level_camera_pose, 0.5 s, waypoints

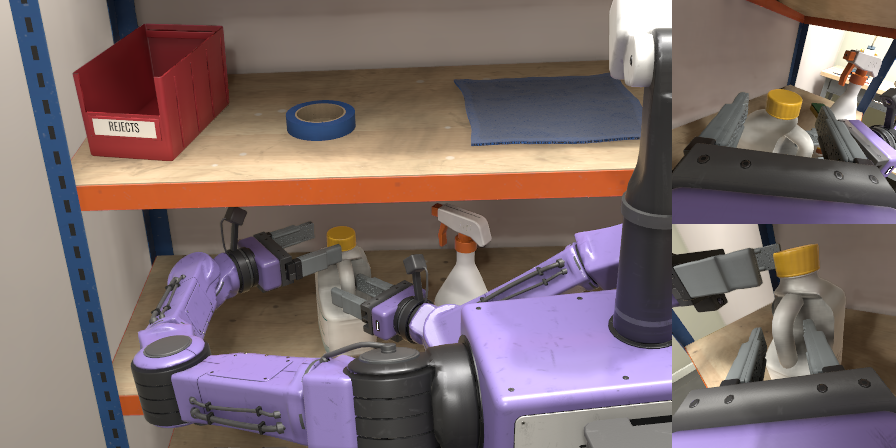R -23 833 1318, -68 6 73, 73 0 68, 45. L -69 762 1351, 87 -1 50, 50 0 -87, 80. Camera 1807, -3 47 88, 100 6 0
R494708580432506573573500568045 L483690588587499550550500413080

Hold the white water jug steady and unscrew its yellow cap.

R493708581432506573573500568019 L484690590593499536536500407080
